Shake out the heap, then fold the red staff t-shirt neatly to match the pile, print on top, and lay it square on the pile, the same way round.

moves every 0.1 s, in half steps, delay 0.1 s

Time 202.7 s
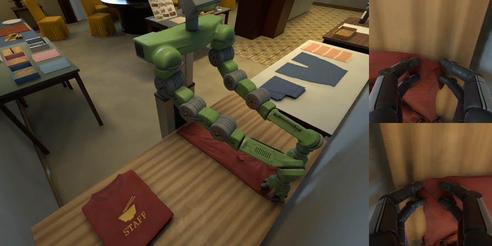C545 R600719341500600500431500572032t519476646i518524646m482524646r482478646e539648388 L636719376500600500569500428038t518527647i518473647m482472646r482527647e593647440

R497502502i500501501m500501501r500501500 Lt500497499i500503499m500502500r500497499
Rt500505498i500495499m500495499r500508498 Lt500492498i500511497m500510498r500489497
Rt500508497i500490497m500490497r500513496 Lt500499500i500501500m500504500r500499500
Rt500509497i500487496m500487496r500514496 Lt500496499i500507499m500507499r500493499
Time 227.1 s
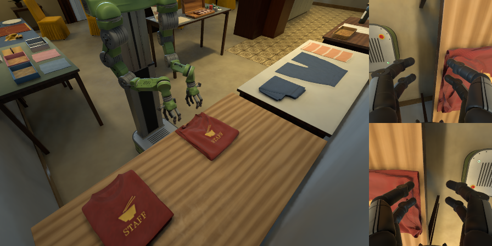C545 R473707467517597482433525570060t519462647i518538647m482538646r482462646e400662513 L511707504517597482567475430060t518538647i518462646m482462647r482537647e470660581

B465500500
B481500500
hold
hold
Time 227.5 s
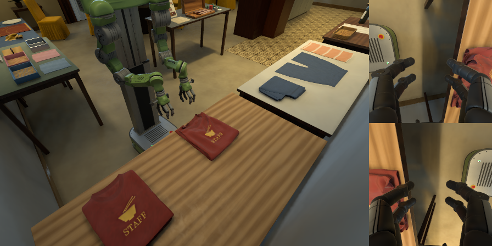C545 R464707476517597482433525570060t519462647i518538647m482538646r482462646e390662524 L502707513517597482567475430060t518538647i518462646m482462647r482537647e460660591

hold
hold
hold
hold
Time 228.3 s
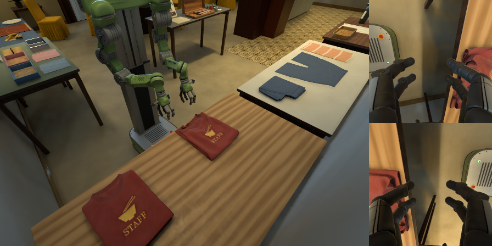C545 R465707475517597482433524570060t519462647i518538647m482538646r482462646e390662524 L503707512517597482567475430060t518538647i518462646m482462647r482537647e460660591

R511500491494500494500t500496500i500503500m500503500r500497500 L510500487494500494500t500503500i500497500m500496500r500504500
R521500480488500488500t500497500 L522500475488500488500m500497500r500503500
R525502475484500486500t500494500i500506500m500506500r500494500 L524502471484500486500t500505500i500494500m500494500r500506500
R525504475484500486500t500498500i500503500m500503500r500497500 L524504471484500486500t500502500i500497500m500498500r500503500
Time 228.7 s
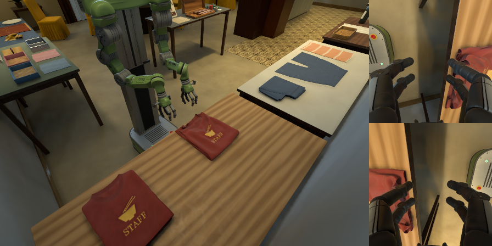C545 R469708472522595477435532569065t519459647i518540647m482540646r482460646e390663524 L507708508522595477566468431065t518541647i518460646m482460647r482540647e460661591

R524506478484500486500t500494500i500507500m500506500r500493500 L523506472484500486500t500506500i500494500m500494500r500507500
R522508479484500486500t500498500i500503500m500502500r500497500 L523506472484500486500t500502500i500498500m500497500r500503500
R521508480484500486500t500493500i500507500m500507500r500493500 L519508474484500486500t500507500i500493500m500492500r500507500
R519508481483500484500t500498500i500502500m500503500r500498500 L519510477484500486500t500502500i500497500m500497500r500502500
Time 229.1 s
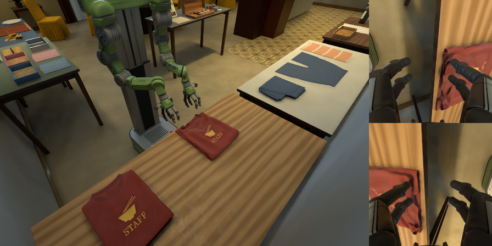C545 R475710466531589467438545564075t519455647i518545647m482545647r482454646e389665525 L513709501532589467562454436074t518545647i518455647m482455647r482546647e460664591

R518510484483500484500t500493500i500507500m500507500r500493500 L519512477484500486500t500507500i500492500m500493500r500507500
R518512484486500485500t500498500i500502500m500502500r500498500 L518512480484500486500t500502500i500497500m500498500r500502500
R517514482487500487500t500493500i500507500m500507500r500493500 L516514481484500486500t500507500i500493500m500493500r500507500
R516514483485500488500t500499500i500502500m500502500r500498500 L516514481484500486500t500501500i500499500m500498500r500502500
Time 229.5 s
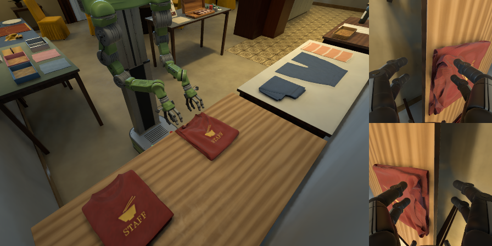C545 R480712462541581458444559559086t519449647i518551647m482550647r482449647e387667526 L517712496540581458556442442086t518551647i518449647m482449647r482551647e460666592

R517514485488500488500t500494500i500507500m500507500r500494500 L515514482488500488500t500506500i500494500m500494500r500507500
R517516485492500491500r500495500 L513516483493500493500
R516520483495500496500 L515520482495500496500
R516522483 L516524483
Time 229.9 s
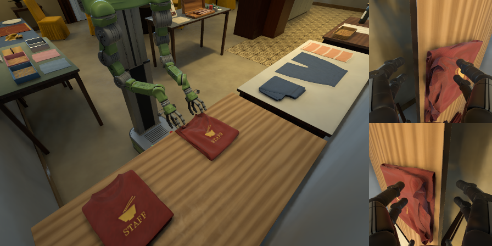C545 R484716458546575452449567554099t519443647i518557647m482557647r482443647e387669526 L521715491546575452552434446098t518557647i518443647m482443647r482557647e460667592

R510526489 L510524489
R505524497 L504522495
R500522500 L500522500
R498520501 L498520501
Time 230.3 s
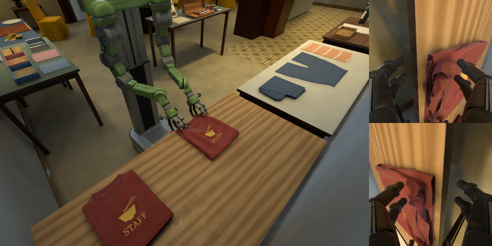C545 R486721456546574452449567554100t519442647i518558647m482558647r482442647e390669524 L523721489546574452552433446099t518558647i518443647m482443647r482558647e461668589

R498518501 L498520501
R499520503 L498520501
R499520503 L499520503
R500518500 L499518503
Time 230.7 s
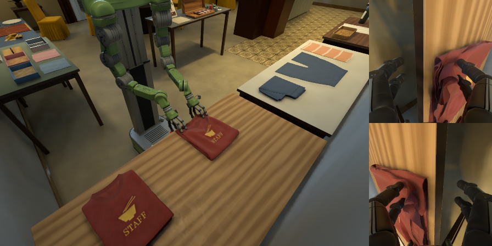C545 R486725456546574452449567554100t519442647i518558647m482558647r482442647e390670524 L523725489546574452552433447099t518558647i518443647m482443647r482558647e461669588

L498510501
hold
R497500502
hold
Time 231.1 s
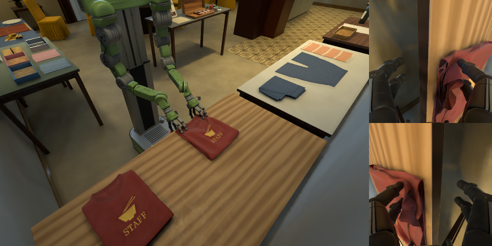C545 R486728456546574452449567554100t519442647i518558647m482558647r482442647e391670524 L523728489546574452552433447100t518558647i518443647m482443647r482558647e461669588

L501500502r500499500
Rr500501500
Lt501500500
hold
Rt499500500
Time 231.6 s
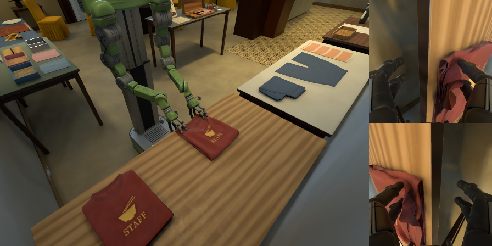C545 R486728456546574452449567554101t518441647i518558647m482558647r482442646e391670524 L523728489546574452551433446100t519558647i518443647m482443647r482558647e461669588

Lt500499500
R499500503 L497500502
R494500509t500501500 L493500507
R488498515 L488498512t499500500
R486498516 L486498516r500499500
R486498516 L484500517
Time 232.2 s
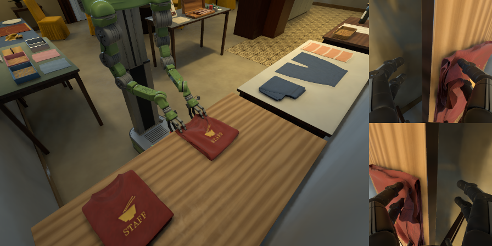C545 R484728458546574452449567554101t518441647i518558647m482558647r482442646e389670525 L522728490546574452552433446100t518558647i518443647m482443647r482559647e461669589

R486500516 L484500517r500498500
R488500515t501501500 L486500516
R488498515 L488500515
R486498516 L486500516
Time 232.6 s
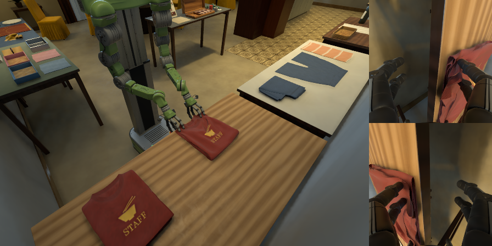C545 R481728461546574452449567554101t518442647i518558647m482558647r482442646e386670526 L519728494546574452552433447100t518558647i518443647m482443647r482558646e459669593

R486500516 L486498516
R485500514t500501500 L486500516
R488498515 L486500516
R486500516500498500500 L486500516
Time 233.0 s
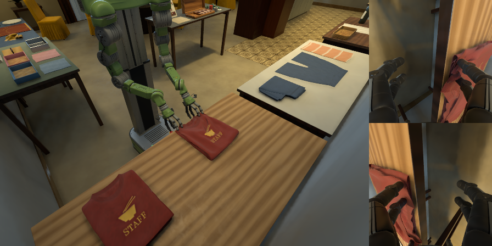C545 R478728464546574452449567554100t519442646i518558647m482558647r482442646e382670528 L516728497546574452552433447100t518558647i518443647m482443647r482558646e457669597

R486498516 L486500516
R488498515 L487498513
Lr500499500
Rt500499500 L497498502r500501500
